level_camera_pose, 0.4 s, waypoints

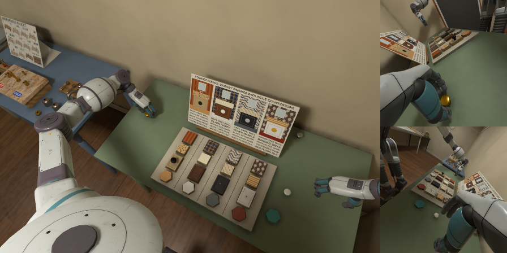R 412 941 235, 1 100 -1, -83 1 55, 70, tips 22 12 153, 34 103 155, 9 103 154. L -401 1107 811, 0 100 0, -87 0 49, 47, tips 21 -24 153, 34 -91 155, 9 -91 154. Base. Camera 1143, -11 84 53, 99 13 0
R603735309501600499417501555070t500500500i500500500m500500500 L400777453500600500413500549047t500500500i500500500m500500500 B500500500

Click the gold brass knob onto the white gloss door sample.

R603735309501600499417501555071i500501500 L400778452500600500413500549044t500498500i500502500m500502500
